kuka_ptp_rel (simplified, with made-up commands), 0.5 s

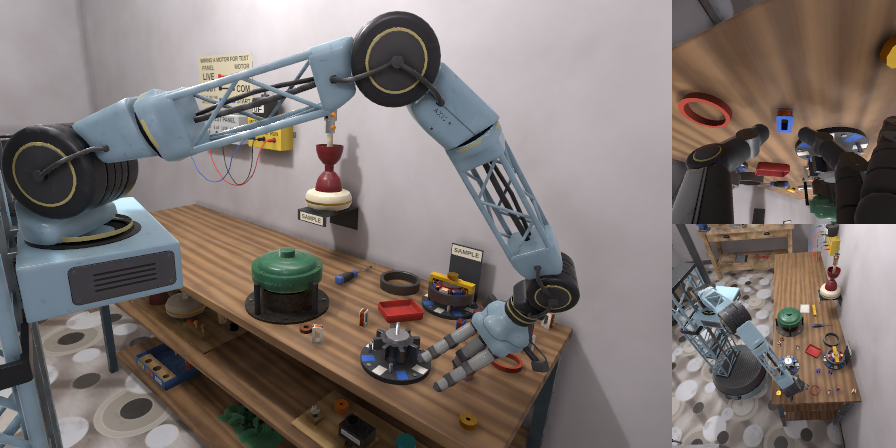R joints 40 66 8 79 22 53 137, 717 -308 52, 6 48 -88, -99 15 2, 39, tips 0 -32 176, 30 124 157, 0 30 178, -30 124 157. Torso joints 632. Base. Camera 13 -741 583, 57 77 -29, 81 -59 3

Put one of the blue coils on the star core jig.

PTP_REL {A1 0.79, A2 1.62, A3 0.87, A4 0.73, A5 0.18, A6 -3.20, A7 0.53}
GRIP(33.8)
SET_thumb({thumb_x 0.0, thumb_y 2.6, thumb_z 0.1})
SET_middle({middle_x 0.0, middle_y -3.5, middle_z 0.2})
